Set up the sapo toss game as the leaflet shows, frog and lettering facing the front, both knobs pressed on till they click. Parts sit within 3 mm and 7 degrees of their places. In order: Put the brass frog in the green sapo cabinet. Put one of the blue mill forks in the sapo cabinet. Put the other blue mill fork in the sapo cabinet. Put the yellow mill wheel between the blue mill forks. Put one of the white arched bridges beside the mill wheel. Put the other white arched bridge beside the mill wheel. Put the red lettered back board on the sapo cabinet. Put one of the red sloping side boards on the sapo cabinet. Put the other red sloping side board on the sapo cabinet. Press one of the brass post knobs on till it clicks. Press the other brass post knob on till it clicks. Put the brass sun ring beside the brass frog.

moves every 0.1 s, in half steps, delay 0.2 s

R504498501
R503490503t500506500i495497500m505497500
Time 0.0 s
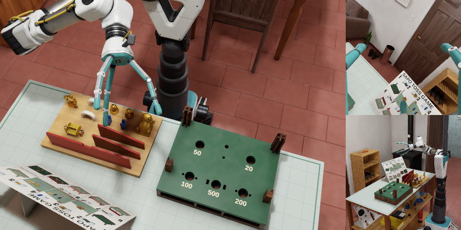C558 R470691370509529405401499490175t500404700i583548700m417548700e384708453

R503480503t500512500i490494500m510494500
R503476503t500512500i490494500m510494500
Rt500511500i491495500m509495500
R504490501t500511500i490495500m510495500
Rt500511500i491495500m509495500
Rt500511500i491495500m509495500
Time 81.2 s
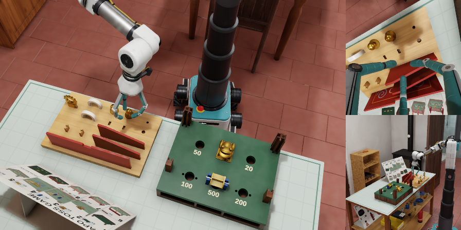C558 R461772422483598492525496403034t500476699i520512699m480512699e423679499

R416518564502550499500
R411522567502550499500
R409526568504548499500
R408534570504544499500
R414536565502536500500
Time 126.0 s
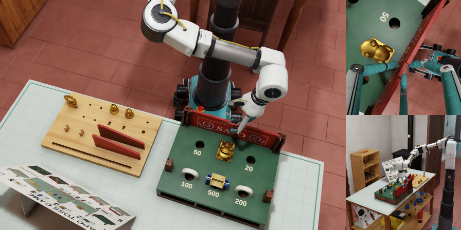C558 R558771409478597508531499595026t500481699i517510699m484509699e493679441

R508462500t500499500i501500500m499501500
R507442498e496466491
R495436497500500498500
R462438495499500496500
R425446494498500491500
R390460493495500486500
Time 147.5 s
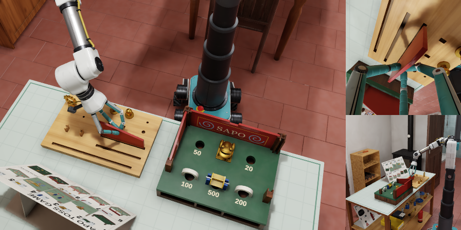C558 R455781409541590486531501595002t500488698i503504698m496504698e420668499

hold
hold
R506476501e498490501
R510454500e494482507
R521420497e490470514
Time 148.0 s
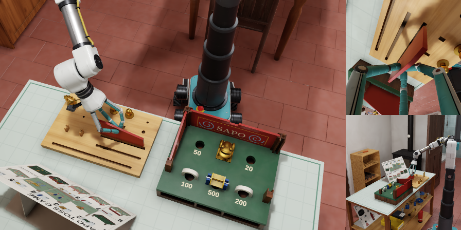C558 R455779409541590486531501595002t500488698i503504698m496504698e419667499

R534398494e488462514
R554384489e491466510
R574386485500504500500e495472503
R592394480500512500500e499480496
R607406477500524498500e500480492
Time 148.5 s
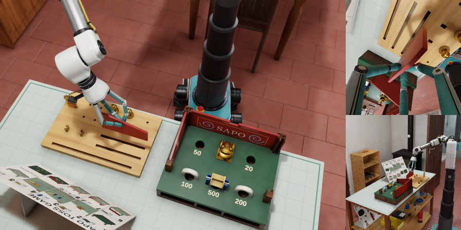C558 R461763408541590486531501595002t500488698i503504698m496504698e418661502

R617418476500534498500
R624430475500542498500
R626440476500546500500
R624450475500550500500
R622458475500550498500
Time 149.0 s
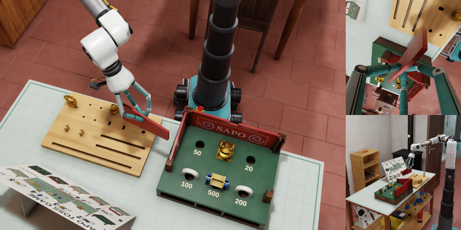C558 R482746402538590478549501587002t500488698i503504698m496503698e418658500

R619464476499550498500
R615470477499550498500
R615474477498552500500
R613478477500552500500
R613480477500552500500e562524410
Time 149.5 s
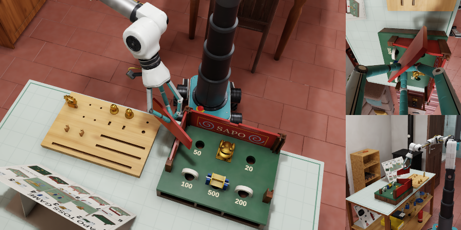C558 R504739396528590467575500566002t500488698i503504698m496503698e423660489

R611482476499550498500e570524410
R611486476498550500500e578524408
R611488476498550500500e589524407
R613490477500550500500
R617492476500552500500
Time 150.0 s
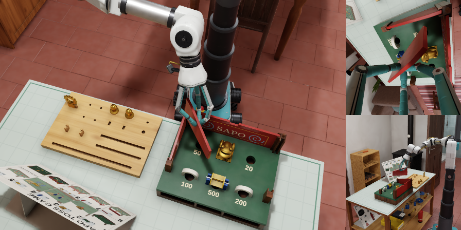C558 R525736390515590460593500536002t500488698i503504698m496503698e436666470

R620492474500552500500
R624496473498550500500
R629496470498550500500
R633500469500548500500
R640504469500548500500
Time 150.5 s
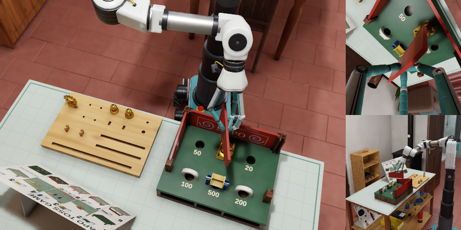C558 R548735384501590457600500501002t500488698i503504698m496503698e460671451

R642510467500542502500e675506453
R642514467498534501500
R638518468498522501500
R629524470
R607528477
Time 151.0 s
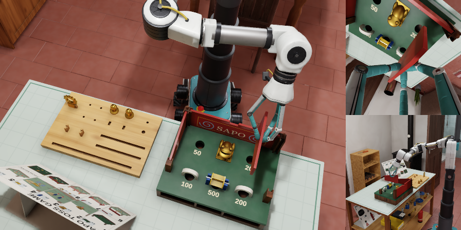C558 R574737377487590459596501472002t500488698i503504698m496503698e495674439

R581530483
R548528491
R523524498
R508514500
hold
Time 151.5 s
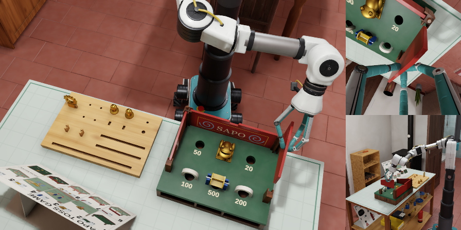C558 R592743373486590459595501468002t500488698i503504698m496504698e518675439

hold
hold
R501498502
hold
hold
hold
R501500502
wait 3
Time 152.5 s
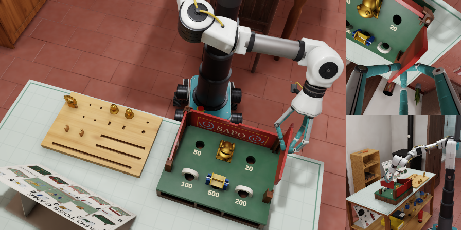C558 R593745373486590459595500469002t500488698i503504698m496504698e519676439

R498502501500498498500
R496506501
R496512501
R500514502
R501518502
R503520503
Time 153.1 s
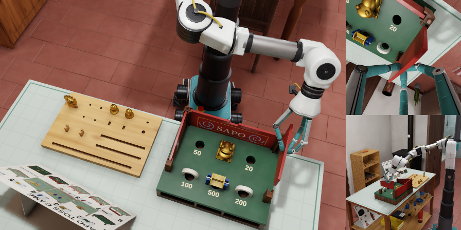C558 R592746372487590459595500470002t500488698i503504698m496503698e517677440

R503528503
R501534504
R501536504
R501530504
R503518503
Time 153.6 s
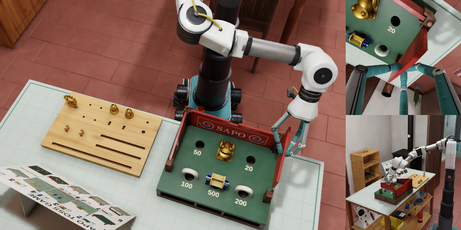C558 R592751373487590459595500470002t500488698i503504698m496504698e518680440

hold
hold
hold
R501498502
hold
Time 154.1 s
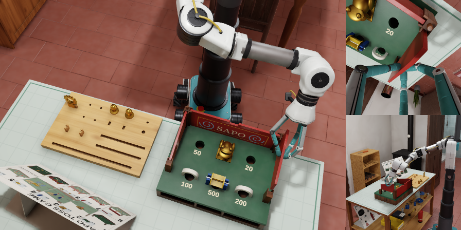C558 R592755373487590459595500470002t500488698i503504698m496504698e518682441

R501500502502500500500
R503502503
R503506503e506496500
R503510503500500502500
R501516502
R501524502
R501532502
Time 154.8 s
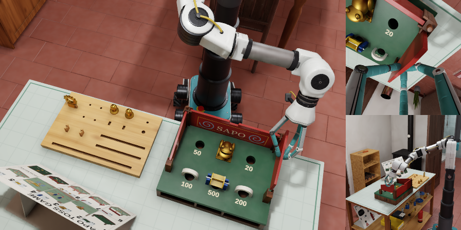C558 R592757373487591460595500470002t500488698i503504698m496504698e519682441

R501540502
R501546502
R501550502
R502548500
R501542502
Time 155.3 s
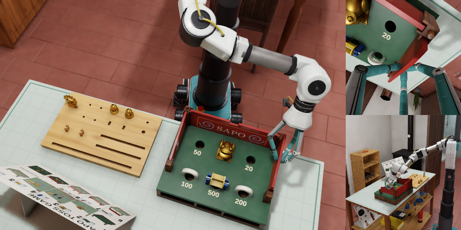C558 R592765373487591460595501469002t500488698i503504698m496503698e521685443

R501530502
R501516502
hold
hold
hold
